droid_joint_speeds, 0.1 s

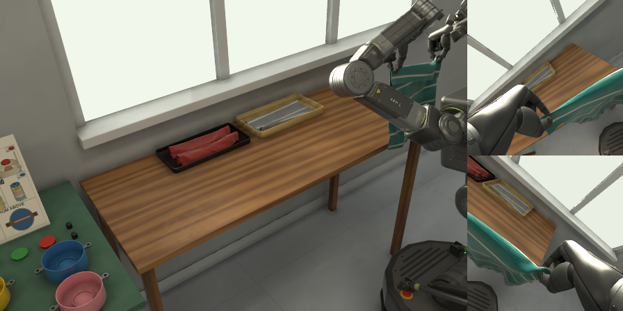R joints 147 35 -72 123 113 -105 92, 317 -91 305, -9 0 -100, 100 0 -9, 0, tips 16 39 123, 16 55 124, 7 46 63, -10 43 56, -22 42 51. L joints 150 46 -71 120 116 -109 81, 315 154 337, -9 0 -100, -100 0 9, 0, tips 16 -38 123, 17 -53 124, 7 -45 63, -10 -43 56, -22 -42 51. Torso joints 147. Base. Camera -550 1330 937, 71 -44 -55, -56 -83 -6

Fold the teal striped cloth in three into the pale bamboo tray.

[-0.04, 0.05, -0.18, 0.29, -0.10, 0.23, 0.16, 1.00, 0.000, 0.000, 0.000, 0.000, -0.010, 0.002, 0.000, 0.000, 0.000, 0.000, 0.000, 0.000, 0.000, 0.000, 0.000, -0.15, 0.12, -0.05, 0.39, -0.09, 0.19, 0.18, 1.00, 0.000, 0.000, 0.000, 0.000, 0.000, 0.000, 0.000, 0.000, 0.000, 0.000, 0.000, 0.000, 0.000, 0.000, 0.000, -0.002, 0.000, 0.000, 0.00]
